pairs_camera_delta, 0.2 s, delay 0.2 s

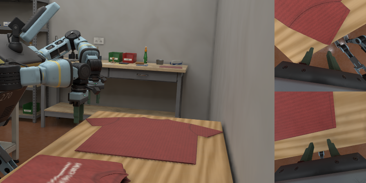R -253 119 1523, -5 99 16, -18 15 -97, 45. L -250 57 2006, -5 99 17, -83 5 -55, 45. Base. Camera 492, 5 -99 -16

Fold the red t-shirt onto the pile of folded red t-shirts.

R: position x=+11 y=+55 z=-38 rotation rx=+0.0 ry=-0.4 rz=+0.0 | L: position x=+5 y=+32 z=-11 rotation rx=-0.3 ry=+9.2 rz=+1.6 | base forward=+0 left=+0 turn_left=+0.0
